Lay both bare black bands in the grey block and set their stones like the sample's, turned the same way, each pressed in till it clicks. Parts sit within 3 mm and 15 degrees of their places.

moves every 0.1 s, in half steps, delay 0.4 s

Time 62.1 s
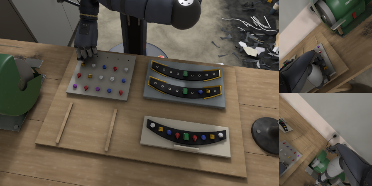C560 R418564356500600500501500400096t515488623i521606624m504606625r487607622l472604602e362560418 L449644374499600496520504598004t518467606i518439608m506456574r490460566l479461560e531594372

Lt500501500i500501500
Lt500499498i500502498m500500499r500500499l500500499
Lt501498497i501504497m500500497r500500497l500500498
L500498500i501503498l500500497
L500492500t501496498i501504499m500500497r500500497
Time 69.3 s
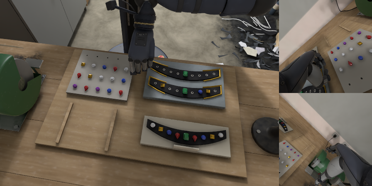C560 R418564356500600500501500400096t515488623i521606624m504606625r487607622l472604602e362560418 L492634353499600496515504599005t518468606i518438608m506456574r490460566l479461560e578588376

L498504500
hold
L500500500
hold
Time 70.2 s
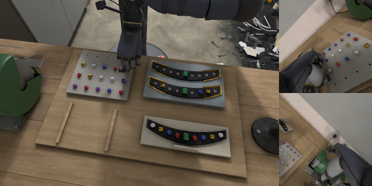C560 R418564356500600500501500400096t515488623i521606624m504606625r487607622l472604602e362560418 L487637356499600496516504599005t518468606i518438608m507456574r490460566l479461560e573589374

L500516500
L500508500
L500504500
hold
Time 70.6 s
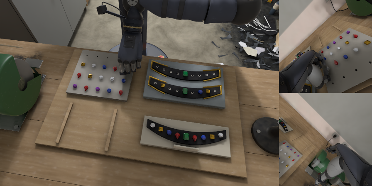C560 R418564356500600500501500400096t515488623i521606624m504606625r487607622l472604602e362560418 L487642356499600496515504599005t518468606i518438608m507456574r490460566l479461560e573593374

hold
Lt500496500i500505499
Li500505500
Lt500496500i500505500
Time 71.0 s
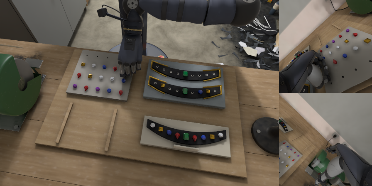C560 R418564356500600500501500400096t515488623i521606624m504606625r487607622l472604602e362560418 L487643356499600496515504599005t518468606i518438608m507456574r490460566l479461560e572593374

Lt500501499i500501499
Lt501498498i501503497m500500499r500500498l500500498
Lm500500497r500500497
Lt500496499i500503499l501500497
L500490500i500503499m500500497r500500497
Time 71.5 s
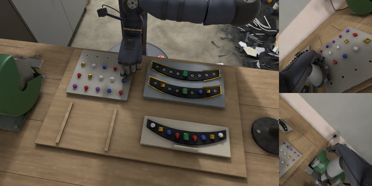C560 R418564356500600500501500400096t515488623i521606624m504606625r487607622l472604602e362560418 L487643356499600496515505599002t517466607i518441609m507456574r490460566l479461560e572593374

L502480500t500498499i500502499m500500497r500500497l501500498
L512464498m500500497l500500498e512476502
L527454492m500500497r500499498e531466506
L557462483i500503499l500499499e562470521
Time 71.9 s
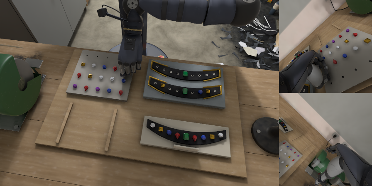C560 R418564356500600500501500400096t515488623i521606624m504606625r487607622l472604602e362560418 L487643356499600496515504599002t518466606i518442608m507456571r490460564l479461557e572593374

L582476475502502500500
L593488470
L597496471
L597500471t500497499
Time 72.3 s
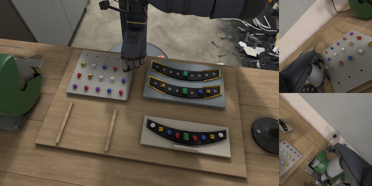C560 R418564356500600500501500400096t515488623i521606624m504606625r487607622l472604602e362560418 L494635354500600495515505599002t518466606i518442607m507456567r491459560l479460555e580587376

L597500471e580490567
L597500471e569488568
L597500471r499499499l500500499e563490569
L597500471t500496498i501504498m500499499r499499498
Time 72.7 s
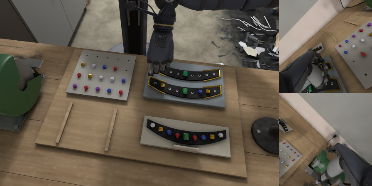C560 R418564356500600500501500400096t515488623i521606624m504606625r487607622l472604602e362560418 L515633348499600496516504599002t518466606i518442608m507456567r491459560l479460555e600586389

L597500469t500495498i501505498m500499498l500499498
L595500471500502500500m500499498r500499498l500499498
L591502472t501494497i501506497m500500498r500499498l500499498
L580506477m500500498r500499498
